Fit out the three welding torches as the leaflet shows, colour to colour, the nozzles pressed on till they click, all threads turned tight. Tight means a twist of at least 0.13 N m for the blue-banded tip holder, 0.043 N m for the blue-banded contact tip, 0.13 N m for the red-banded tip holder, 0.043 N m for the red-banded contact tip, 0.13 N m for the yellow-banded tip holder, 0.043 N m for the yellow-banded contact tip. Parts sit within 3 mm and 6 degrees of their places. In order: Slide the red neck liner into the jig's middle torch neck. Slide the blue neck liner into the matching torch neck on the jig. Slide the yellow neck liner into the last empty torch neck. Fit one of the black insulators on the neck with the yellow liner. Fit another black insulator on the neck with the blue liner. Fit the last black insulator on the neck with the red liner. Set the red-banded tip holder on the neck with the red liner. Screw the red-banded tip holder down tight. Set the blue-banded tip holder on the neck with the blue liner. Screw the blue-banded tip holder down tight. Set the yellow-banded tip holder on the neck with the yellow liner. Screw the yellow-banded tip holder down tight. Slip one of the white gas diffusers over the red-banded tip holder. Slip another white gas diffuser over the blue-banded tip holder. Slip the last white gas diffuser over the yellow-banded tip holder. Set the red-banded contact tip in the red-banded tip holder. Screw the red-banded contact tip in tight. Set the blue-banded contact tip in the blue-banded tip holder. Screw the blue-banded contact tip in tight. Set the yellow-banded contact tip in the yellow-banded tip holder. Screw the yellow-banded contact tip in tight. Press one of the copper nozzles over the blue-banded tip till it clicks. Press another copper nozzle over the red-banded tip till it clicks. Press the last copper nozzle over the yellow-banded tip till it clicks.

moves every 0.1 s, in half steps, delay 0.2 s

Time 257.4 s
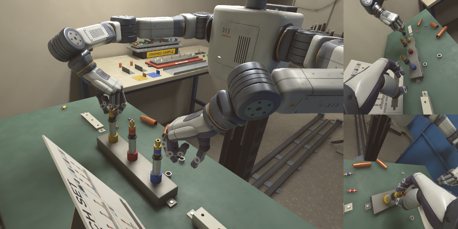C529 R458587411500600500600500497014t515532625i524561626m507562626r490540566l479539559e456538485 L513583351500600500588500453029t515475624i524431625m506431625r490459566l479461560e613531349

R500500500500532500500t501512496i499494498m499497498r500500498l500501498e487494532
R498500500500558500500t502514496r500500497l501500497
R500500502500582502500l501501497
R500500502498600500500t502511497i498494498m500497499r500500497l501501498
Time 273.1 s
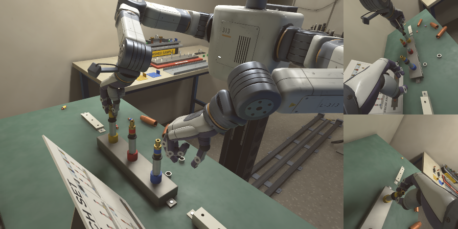C529 R459588411500600499437501577011t514535624i524561625m505559625r490543556l478541551e465520471 L513583352500600500588500453029t515475624i524431625m506431625r490459566l479461560e613531349

hold
R498500500500500500500
hold
hold
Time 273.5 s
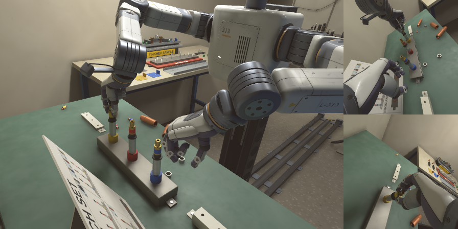C529 R459588411500600499444500583011t514535624i524561625m505560625r490543556l478541551e466520469 L513583352500600500588500453029t515475624i524431625m506431625r490459566l479461560e613531349

hold
Rt504511497m500496498
R498500498502496498500t502504499i500498499m500498499
R498500498502480498500t500499500i500501500m500501500
R500500498502460498500t500497500i500503500m500503500
R500500500502428500500t500496500i500504500m500504500
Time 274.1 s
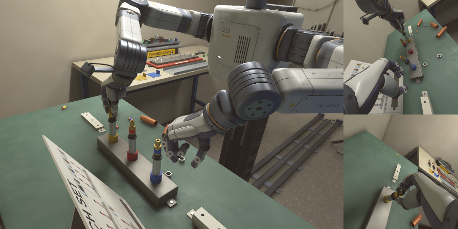C529 R459588411500600499443500582011t514534624i524561625m505560625r490543556l478541551e466520469 L513583352500600500588500453029t515475624i524431625m506431625r490459566l479461560e613531349

R500500500500402500500e475466553
R500498502500386500500i500501500
R500498504500384500500m500499500r500499501l500499501
R500500504500384500500t501499500m501500500r500497503l501498503e466480591
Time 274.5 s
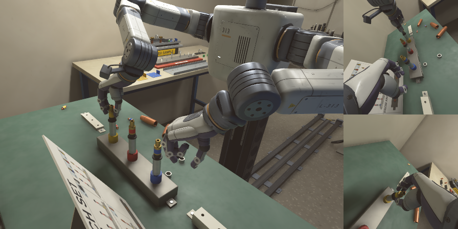C529 R459588411500600500412500548019t514530624i524565625m505564625r490543556l478541551e463516476 L513583351500600500588500453029t515475624i524431625m506431625r490459566l479461560e613531348

R500500502500386500500r500498506l501498505
R500500500500384500500r500499504e470498601
R500500502500386500500r500500503
R498498502498392500500r500500502l500500502e482508586
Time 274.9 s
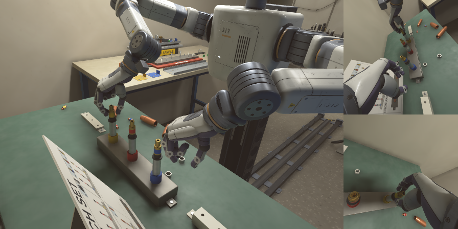C529 R459588411500600501405500469020t514529624i524565625m506564625r490540559l479539554e456511493 L513583352500600500588500453029t515475624i524431625m506431625r490459566l479461560e613531348

R498500502498400498500r500500502
R496500500500412498500r500500502l500500502e497494544
R496500500500422498500r500500502l500500502
R496498498498432500500r500500502
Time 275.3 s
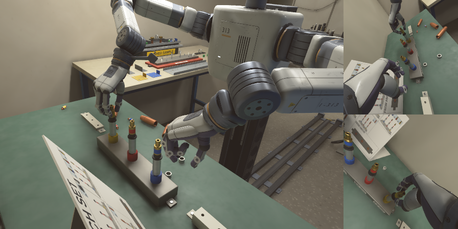C529 R459588412500600501452501412020t515529624i524565625m506564625r490540563l479539557e452512510 L513583352500600500588500453029t515475624i524431625m506431625r490459566l479461560e613531348

R496500498498434498500r500500502e488550514
R496500498500430500500l500500501e484580512
R496502500500424500500e486596498
R498502500500420500500e492596482
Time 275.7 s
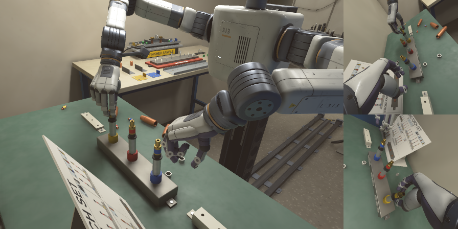C529 R459587411500600500501500400020t515529624i524565625m506564625r490540565l478539559e451516514 L513583351500600500588500453029t515475624i524431625m506431625r490459566l479461560e613531349

R500502500500408500500
R500502500500394500500
R498500498500388500500
R500500498500388500500
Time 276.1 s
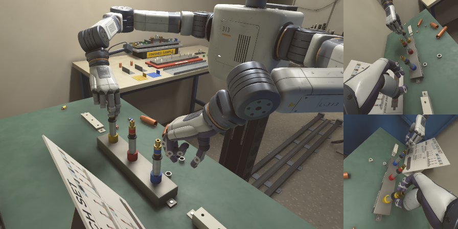C529 R458588412499600501555501416020t515529624i524565625m506564625r490540566l478539560e450534511 L513583352500600500588500453029t515475624i524431625m506431625r490459566l479461560e613531348

R502500498500402500500
R502500498502422500500e528488417
R500500498502454502500
hold
